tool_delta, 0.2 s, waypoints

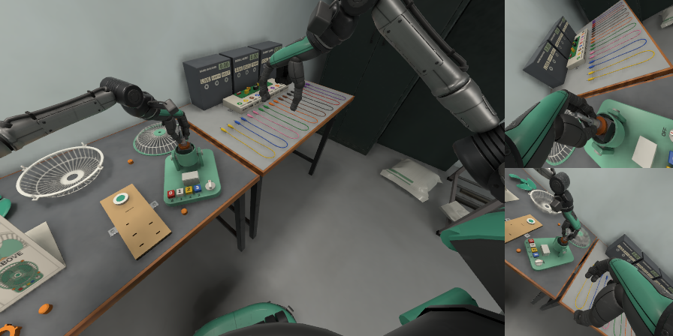R 71 202 422, 0 100 1, -80 0 60, 62, tips 15 8 125, 24 85 126, 7 86 126, -10 40 66, -21 39 59. L -227 374 485, 2 100 0, -31 1 -95, 4, tips 15 -38 124, 25 -61 126, 6 -52 125, -10 -43 56, -22 -42 51. Base. Camera 530, 2 72 69, 100 -3 0

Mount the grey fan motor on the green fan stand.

R500500500500500500499t500500500i500501500m500500500r500500500l500500500 L500501509500500500496t501483494i496516494m500502499r500501499l500500500 B500500500
